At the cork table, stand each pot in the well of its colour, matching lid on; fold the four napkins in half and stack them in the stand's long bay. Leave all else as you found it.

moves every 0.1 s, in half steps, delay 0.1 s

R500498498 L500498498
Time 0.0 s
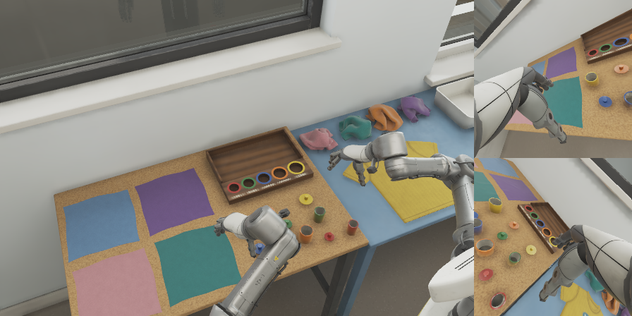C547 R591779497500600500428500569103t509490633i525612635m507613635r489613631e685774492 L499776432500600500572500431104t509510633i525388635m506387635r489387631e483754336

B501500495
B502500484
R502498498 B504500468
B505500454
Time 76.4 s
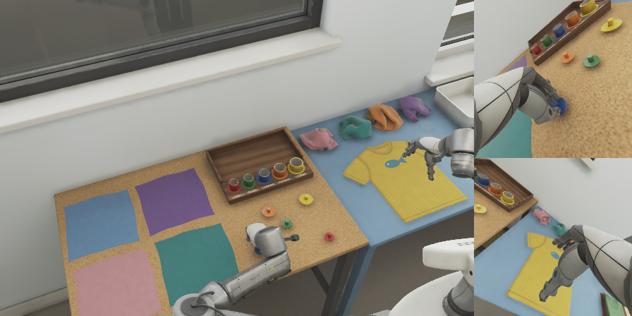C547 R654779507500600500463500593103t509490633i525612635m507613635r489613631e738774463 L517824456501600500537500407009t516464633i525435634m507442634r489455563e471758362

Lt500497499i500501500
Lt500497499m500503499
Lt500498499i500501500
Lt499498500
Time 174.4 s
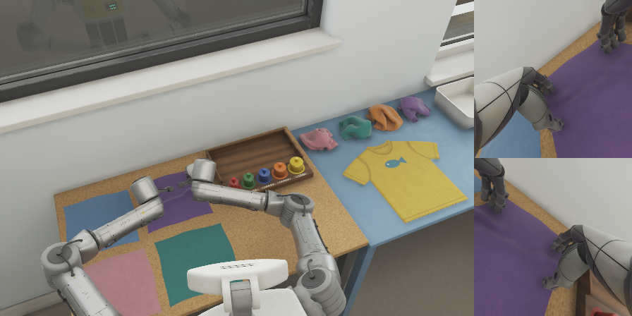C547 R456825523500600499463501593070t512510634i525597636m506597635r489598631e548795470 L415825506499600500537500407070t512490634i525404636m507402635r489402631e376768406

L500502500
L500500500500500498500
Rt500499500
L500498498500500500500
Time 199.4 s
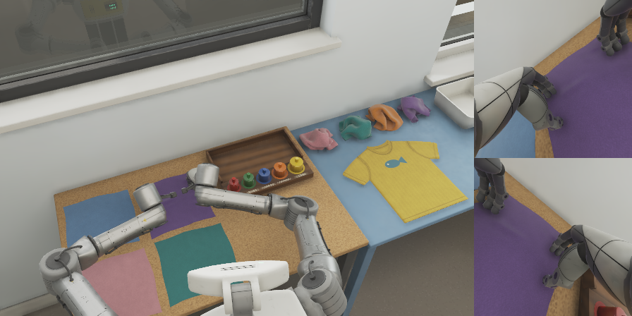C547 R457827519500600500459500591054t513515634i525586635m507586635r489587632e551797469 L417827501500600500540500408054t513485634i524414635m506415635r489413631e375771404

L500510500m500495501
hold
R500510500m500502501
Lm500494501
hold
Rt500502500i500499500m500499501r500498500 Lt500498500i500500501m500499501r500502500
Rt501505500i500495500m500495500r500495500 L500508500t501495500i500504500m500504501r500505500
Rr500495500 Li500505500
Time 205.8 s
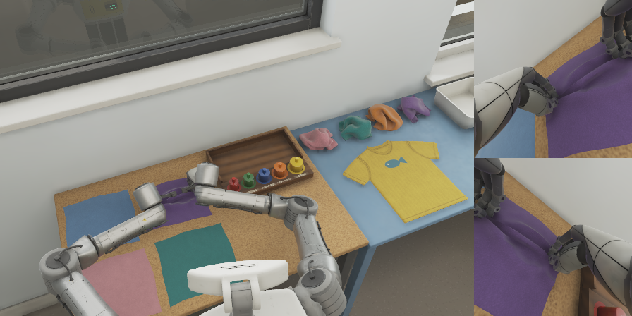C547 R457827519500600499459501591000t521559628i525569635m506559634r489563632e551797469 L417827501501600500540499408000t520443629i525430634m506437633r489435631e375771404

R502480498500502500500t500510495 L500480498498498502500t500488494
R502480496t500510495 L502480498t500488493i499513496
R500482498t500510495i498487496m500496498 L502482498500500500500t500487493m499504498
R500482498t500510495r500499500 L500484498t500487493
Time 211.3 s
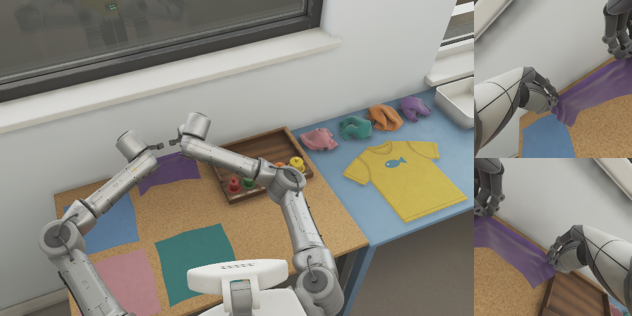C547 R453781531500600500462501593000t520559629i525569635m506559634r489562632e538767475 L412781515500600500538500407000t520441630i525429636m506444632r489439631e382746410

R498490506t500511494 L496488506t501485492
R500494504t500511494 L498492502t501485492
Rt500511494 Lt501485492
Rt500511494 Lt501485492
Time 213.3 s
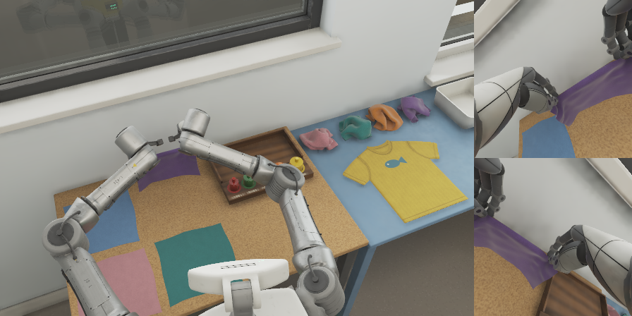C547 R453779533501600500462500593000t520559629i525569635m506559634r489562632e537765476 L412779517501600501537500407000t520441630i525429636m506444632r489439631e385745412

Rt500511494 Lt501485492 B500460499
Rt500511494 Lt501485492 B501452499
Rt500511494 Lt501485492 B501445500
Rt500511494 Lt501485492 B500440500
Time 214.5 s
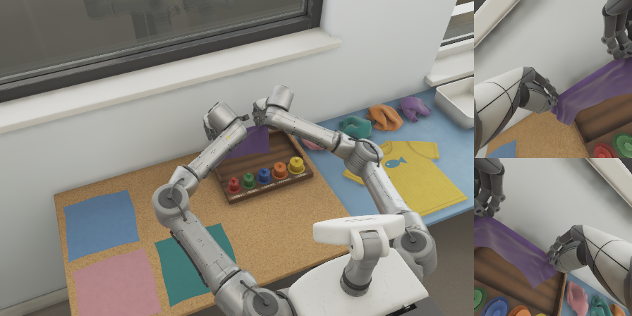C547 R524779562500600500463500593000t520559629i525569635m506559634r489562632e604765503 L483779546500600500537500407000t520441630i525429636m506444632r489439631e452745440

Rt500511494 Lt501485492r500501500 B500461499
Rt500511494 Lt501485492i498518494 B500470500
R496498496500502500500t500511494 Lt501485492 B500480500
Rt500511494 Lt501485492
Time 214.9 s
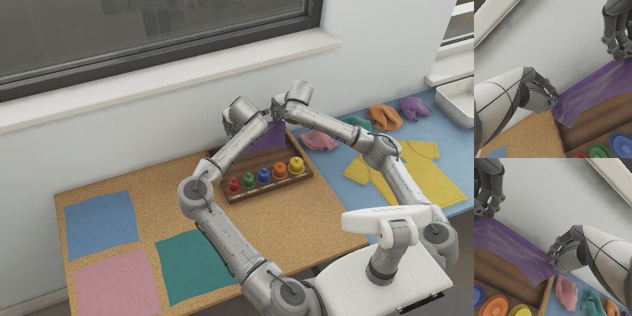C547 R539779568500600500463500593000t520559629i525569635m506559634r489562632e621765509 L498779552500600500537500407000t520441630i525429636m506444632r489440631e468745446

Rt500511494 L496498496t501485492
Rt500511494 Lt501486492
Rt500511494 Lt501486492
Rt500511494 Lt501485492
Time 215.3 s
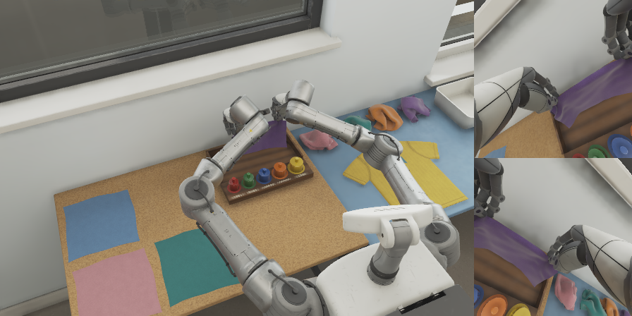C547 R539779568500600500464500593000t520559629i525569635m506559634r489562632e623765510 L498779552501600501537500407000t520441630i526429636m506444632r489440631e470745447

Rt500511494 Lt501486492
Rt500511494 L502498496500500500500t500488493
Rt500511494 L500498496t500489494
Rt500511494 Lt500490494m500501500
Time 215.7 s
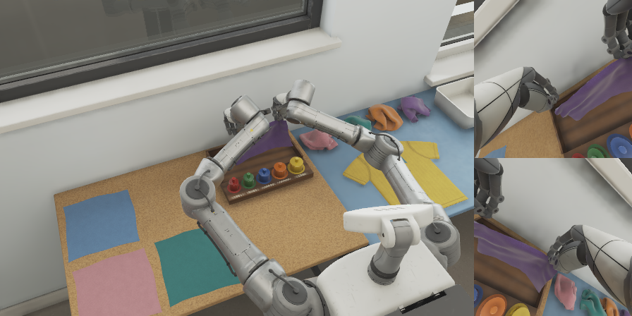C547 R540779568500600500464500593000t520559629i525569635m506559634r489562632e623765510 L498779552500600500537500407000t521437628i526432635m506444632r489440631e470745447

Rt500511494r500499500 Lt497516506i499500500m501494503
Rt500511494 Lt497513506i499504500m501498503r500504500
Rt500511494 Lt497515506i499505500m501500503r500505500
Rt500511494 Li500505500
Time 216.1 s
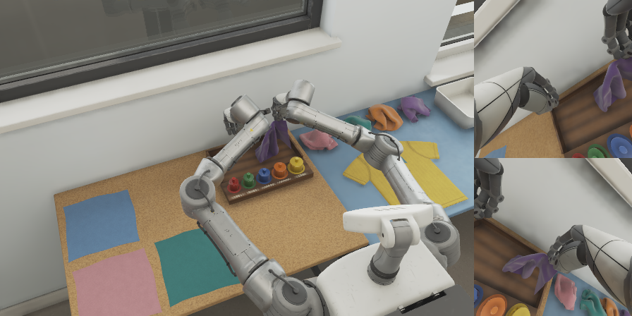C547 R539779568500600500464500593000t520559629i525569635m506559634r489561632e623765510 L498779552500600500537500407000t519448633i525433635m506442635r489442631e470745447

Rt500511494 Li500505500m500503500
Rt500511494 Li500505500
Rt500511494 Li500505500m500501500
Rt500511494 Li500506500
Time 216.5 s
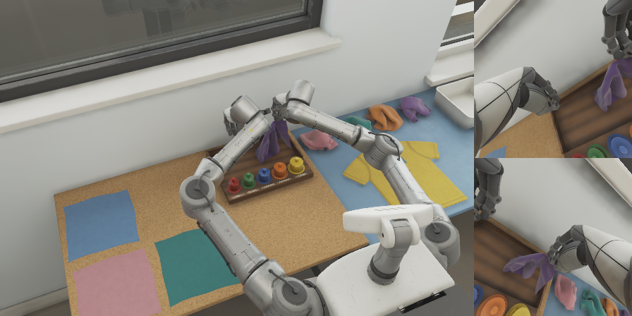C547 R539779568500600500464500593000t520559629i525569635m506559634r489561631e623765510 L498779552500600500537500407000t518452634i525439636m507445635r489445631e470745447

Rt500511494 Lt500498499i499503499m500501500
Rt500511494 Lt501490496i498506497m500503498
Rt500511494 Lt502484494i498508496m500504498
Rt500511494 Lt503473487i497515493m499508496
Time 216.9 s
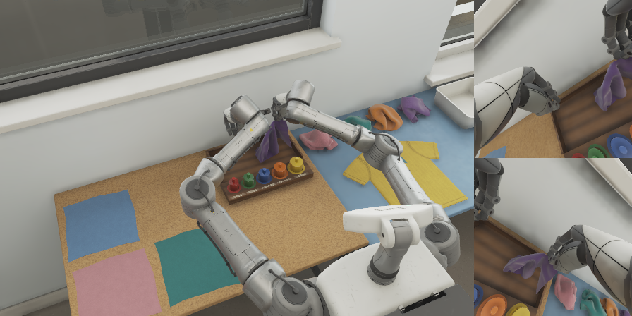C547 R539779568500600500464500593000t520559629i525569635m506559634r489561631e623765510 L498779552500600500537500407000t518452634i525442635m507446635r489445631e470745447

Rt500511494 Lt503474487m499507496
Rt500511494 Lt505476487
Rt500511494 Lt505478488i498515493
Rt500511494 Lt504480489
Rt500511494 Lt503484491i498513495m500503499
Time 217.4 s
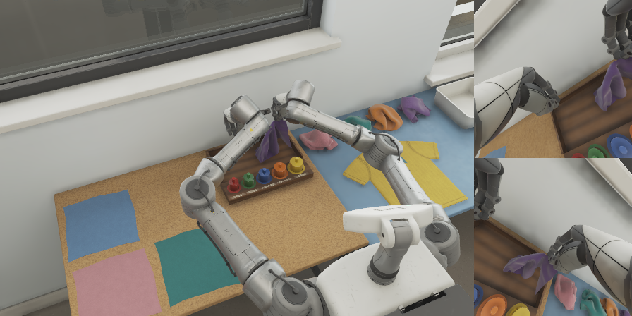C547 R539779568500600500464500593000t520559629i525569635m506559634r489561631e623765510 L498779552500600500537500407000t519448632i525440635m506449633r489445631e470745447

Rt500511494 Lt502493496i498507498m500500501
Rt500511494 Lt500502499i499502499m500497501
R502498498t500511494 Lt499505500i500499500m500494502r500497501
R504498498t500511494 L502502498502500496500t497518502i502486502m501482503r500489501
R506500500t500511494 L504506498504500494500t494534502i501474502m500469504r500477501
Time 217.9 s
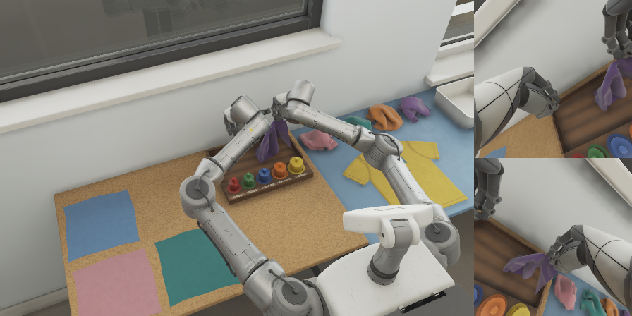C547 R539779568500600500464500593000t520559629i525569635m506559634r489561631e623765510 L498779552500600500537500407000t518451632i525440635m506448633r489444631e470745447

R506502502t500511494 L504510498504500490500t494534500i500473500m500471500r500475500
R508504502t500511494 L506512498506500486500t497522500
R512504502t500511494 L506518500508500482500m500491499r500488499
R514504504t500511494 L508520500508500482500t500502500i499499499
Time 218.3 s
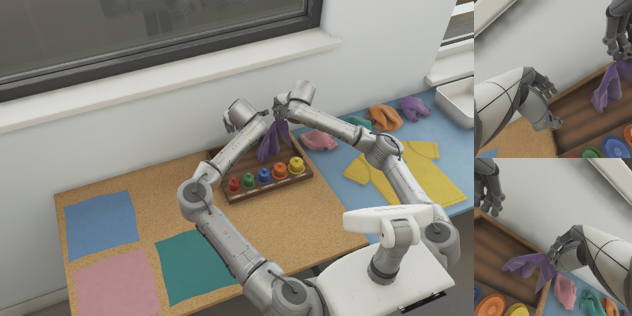C547 R541780569500600500464500593000t520559629i525569635m506559634r489561631e624766510 L500781552508600503537500407057t513487633i526411636m506415636r489417632e468748446

R514506506t500511494 L510522500508500480500m500498500
R514506506t500511494 L510524500509500478500t500499500
R516506504t500511494 L510526500509500478500
R516504504t500511494 L508524498509500478500
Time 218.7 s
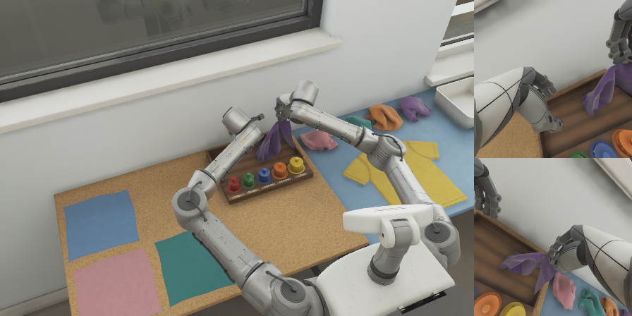C547 R544782570500600500464500593000t520559629i525569635m506559634r489561631e626767510 L502786553523597509537500407061t512489633i525410636m506411636r489411631e464755443

R516506506500498500500t500511494 L508524500509500478500t500499501i500501500
R514506506t500511494 L510524500509500478500t500499500
R514506504t500511494 L512526500509498478500t500499500
R514504504t500511494 L510524500509498478500
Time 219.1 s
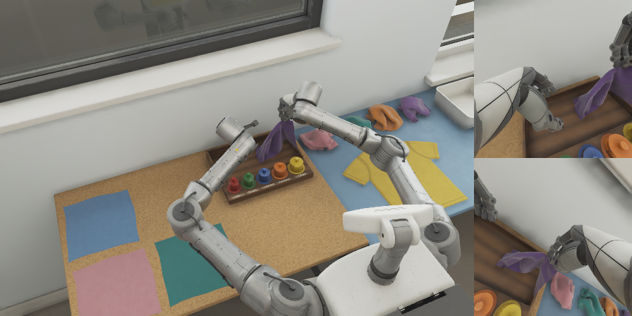C547 R547783572500600500463500593000t520559629i525569635m506559634r489561631e629769510 L504792553538591515537500407060t512488634i525411635m506411636r489411631e461763440

R514504504t500511494 L510524500509500478500
R512504504t500511494 L508520500508500482500e496530490
R512504504t500511494 L508518498506500484500
R510504502t500511494 L506512498506500488500
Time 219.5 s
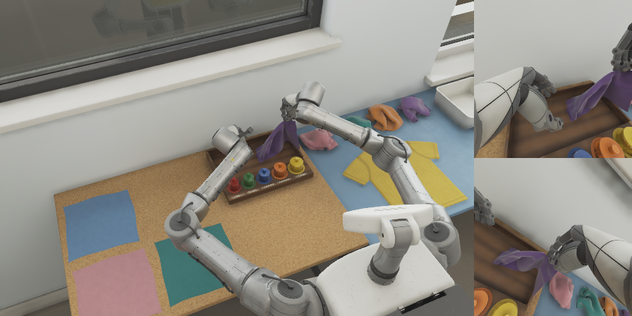C547 R549785573500600500463500593000t520559629i525569635m506559634r489561631e631770510 L507797554552583521537500407060t512487634i525411635m506411636r489411631e458771437

R506502500t500511494 L504508498504500492500
Rt500511494 L504502500
Rt500511494
Rt500511494
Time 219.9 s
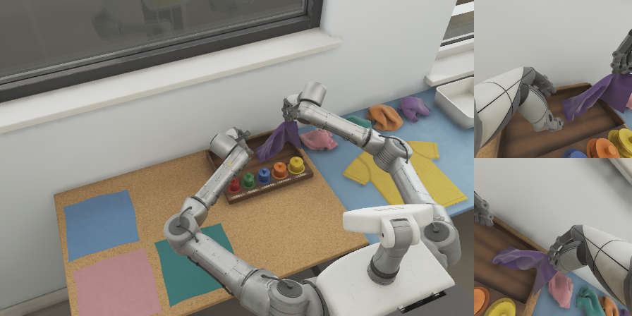C547 R551785573500600500463500593000t520559629i525569635m506559634r489561631e632770510 L508799554557579523537500407060t512487634i525411635m506411636r489411631e458775435

Rt500511494
Rt500511494
R502498498t500511494
Rt500511494
R500496498t500511494 L500498496
R496490496t500511494 L496496494500500502500
R492484494t500511494 L492492492498500504500
R488476492t500511494 L488490488498500506500
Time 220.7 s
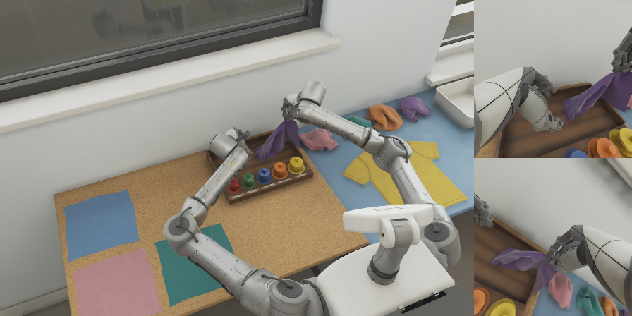C547 R550784573500600500463500593000t520559629i525569635m506559634r489561631e632770510 L507799554556580523537500407060t512487634i525411635m506411636r489411631e458775435

R484468490t500511494 L484486484496500510500
R478460491t500511494 L478484481494500512500
R474456489t500511494 L475482479494500514500
R472452487t500511494 L473480479494500516500
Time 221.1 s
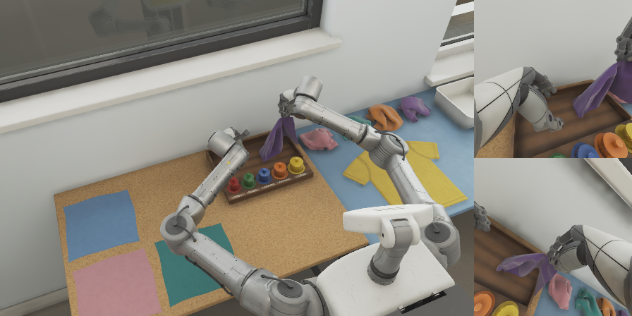C547 R546777572500600500463500593000t520559629i525569635m506559634r489561631e627766510 L503797551550584520537500407060t512487634i525411635m506411636r489411631e456771434

R474450489502500500500t500511494 L473480479494500516500
R472450489t500511494 L473480479492502516500
R474450489t500511494 L473480479492502516500
R478448491t500511494 L473480477494500516500
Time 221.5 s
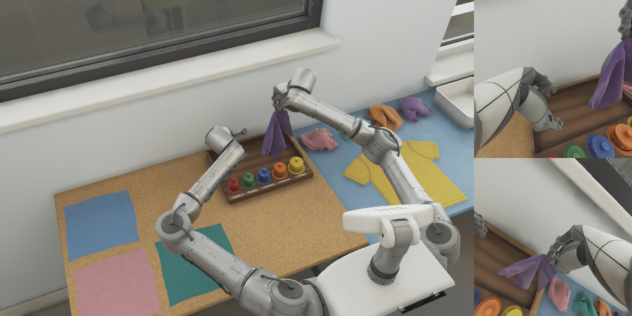C547 R539767570500600500463500593000t520559629i525569635m506559634r489561631e620758509 L496793546540590516537500407060t512487634i525411635m506411636r489411631e453765432

R482446490t500511494 L473480477494500516500
R486444490t500511494 L473480477492500516500
R490442492t500511494 L475484475492500514500
R492442494t500511494e476452487 L477486471494500514500e492476488
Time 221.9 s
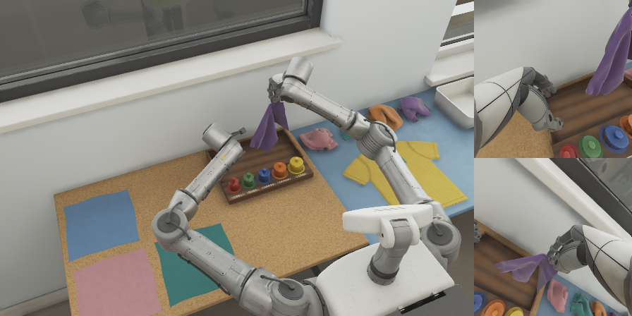C547 R535756568500600500463500593000t520559629i525569635m506559634r489561631e613750508 L489789541529595512537500407060t512487634i525411635m506411636r489411631e452760429

R492448490t500511494 L479488466496500510500
R492454482t500511494 L481490460496500508500
R489466472t500511494 L483494458496500506500
R489478462t500511494 L483496456496500506500
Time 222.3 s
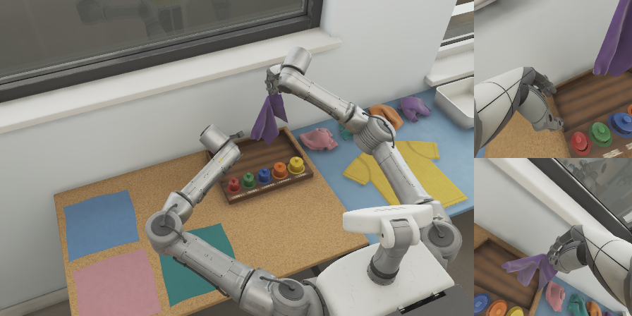C547 R532745566500600500463500593000t520559629i525569635m506559634r489561631e609741505 L484788534522597509537501407060t512487634i525411635m506411636r489411631e448756424

R487488454t500511494 L483496456496500506500
R485494448t500511494 L483496456498500506500
R485498444t500511494 L483496456498502506500
R485500444t500511494 L483496456496502506500
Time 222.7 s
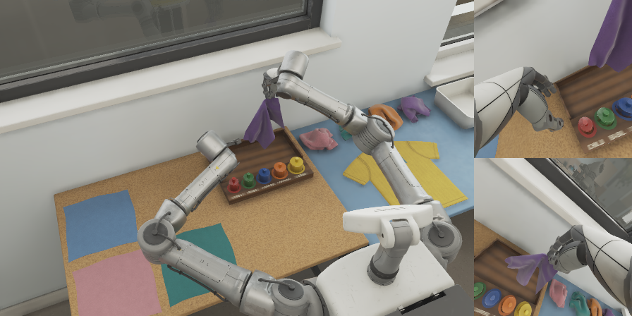C547 R529743556500600501463499593000t520559629i525569635m506559634r489561631e608741505 L480788524517598508537501407060t512487634i525411635m506411636r489411631e444754417

R485500444t500511494 L483496456496500506500
R485498444t500511494 L485496456496500504500
R485498444t500511494e492496496 L485496454496500504500
R485498444t500511494e498484496 L483494454496500506500
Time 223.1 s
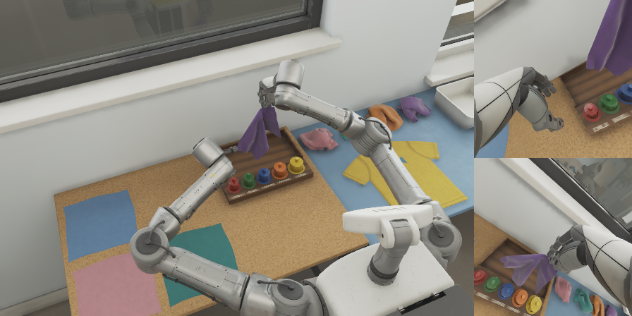C547 R525743544500600501463499593000t520559629i525569635m506559634r489561631e607743505 L475787515513599506537500407060t512487634i525411635m506411636r489411631e440753409

R487498444t500511494e502478496 L483494456496500506500e487488466
R487496446t500511494e502474496 L483496456498500506500e491484466
R485496446t500511494e500472494 L485496456498500506500
R485498444t500511494e498472492 L483496456496500506500
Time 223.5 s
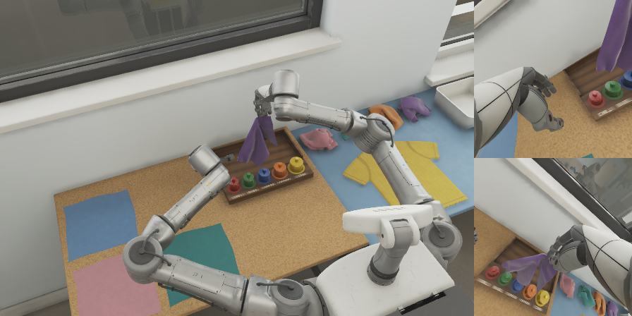C547 R521743532500600501463499593000t520559629i525569635m506559634r489561631e608739504 L471787505509600504537501407060t512487634i525411635m506411636r489411631e437750400

R485498444t500511494e500472492 L483496456496500506500
R485498446t500511494e498468490 L485496456496500506500
R485498446t500511494e496464488 L485496456496500506500
R487498448t500511494e494464486 L485496458
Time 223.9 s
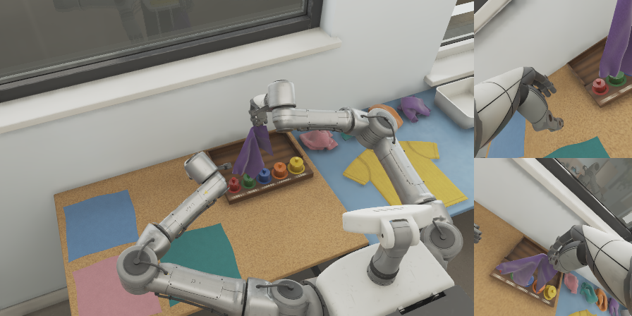C547 R516744521500600501463499593000t520559629i525569635m506559634r489561631e608732502 L467786496504600502537501407060t512487634i525411635m506411636r489411631e436747391

R489496454t500511494e496466486 L487496462498500504500
R491496460t500511494e498466486 L489496468498500504500
R493498472t500511494e498474488 L491496478498500504500
R498498480t500511494e496488494 L496496486
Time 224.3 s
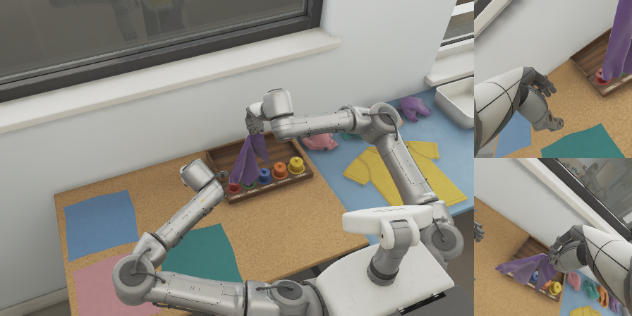C547 R513744511500600501463499593000t520559629i525569635m506559634r489561631e607723499 L463786488501600501537501407060t512487634i525411635m506411636r489411631e435745383

R500498488t500511494e494498498 L500498492
Rt500511494
Rt500511494 L502498498
Rt500511494
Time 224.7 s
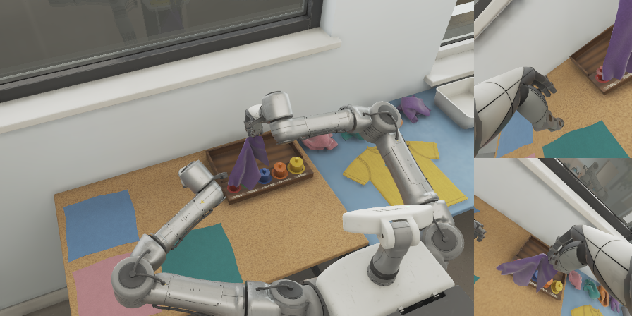C547 R513744510500600501463500593000t520559629i525569635m506559634r489561631e607721498 L462786487501600501537500407060t512487634i525411635m506411636r489411631e434744381

Rt500511494
Rt500511494 L502498498
Rt500511494
Rt500511494
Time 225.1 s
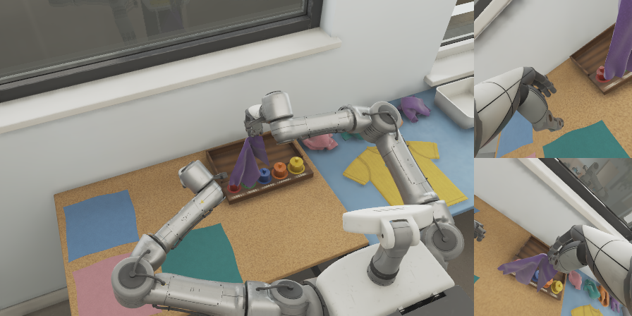C547 R513744510500600500463500593000t520559629i525569635m506559634r489561631e607721499 L462786487501600501537500407060t512487634i525411635m506411636r489411631e434744381

Rt500511494
Rt500511494
R504498498t500511494
Rt500511494
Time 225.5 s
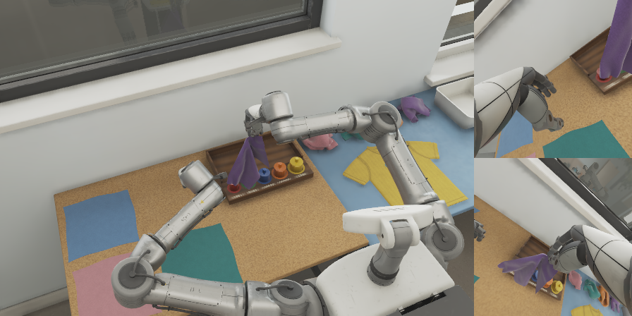C547 R513744510500600500463500593000t520559629i525569635m506559634r489561631e607721499 L462786487501600501537500407060t512487634i525411635m506411636r489411631e434744381

Rt500511494
R504498500t500511494
Rt500511494
Rt500511494
Rt500511494
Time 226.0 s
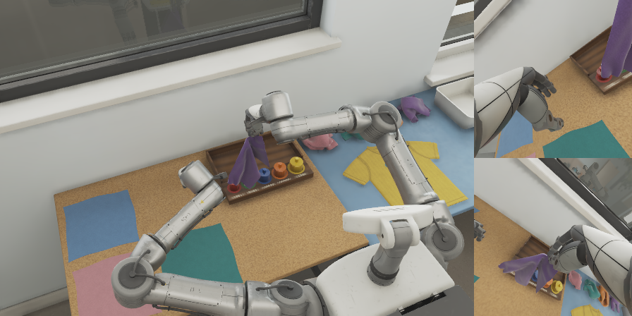C547 R513744510500600500463500593000t520559629i525569635m506559634r489561631e607722499 L462786487501600501537500407060t512487634i525411635m506411636r489411631e434744381

Rt500511494 B499500500
Rt500511494 B490501500
Rt500511494 B476503500
Rt500511494 B461505500
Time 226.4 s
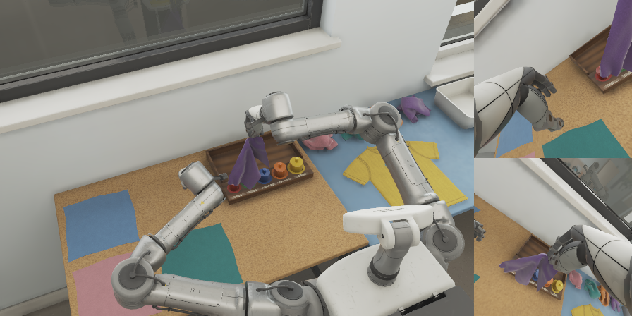C547 R513744508500600500463500593000t520559629i525569635m506559634r489561631e608721497 L463787485501600500537500407060t512487634i525411635m506411636r489411631e435744379

Rt500511494 B450507500
Rt500511494 B445507500
Rt500511494 B447507500
Rt500511494 B453506500
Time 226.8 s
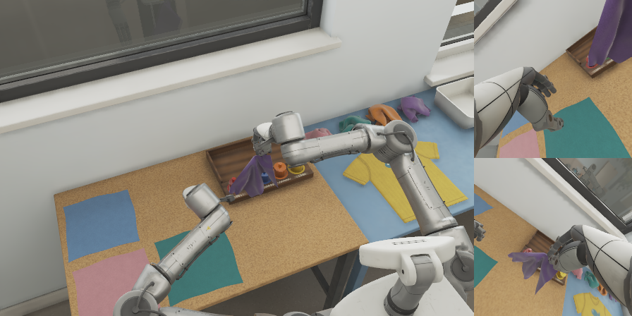C547 R519743485500600501463499593000t520559629i525569635m506559634r489561631e612721477 L468785462501600501537501407060t512487634i525411635m506411636r489411631e440744359

Rt500511494 B464505499
Rt500511494 B479503500
Rt500511494
Rt500511494
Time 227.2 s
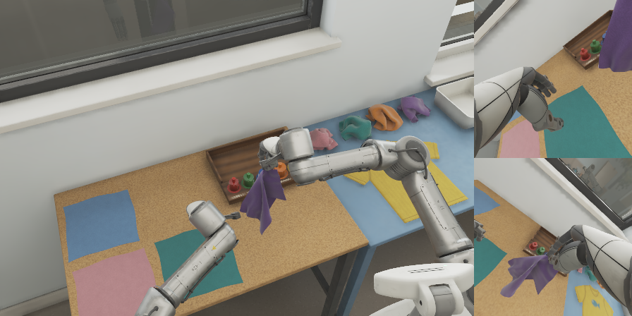C547 R522743472500600501463499593000t520559629i525569635m506559634r489561631e616722462 L472785450501600501537501407060t512487634i525411635m506411636r489411631e444744345

Rt500511494
Rt500511494
Rt500511494 L504492492500500502500
Rt500511494
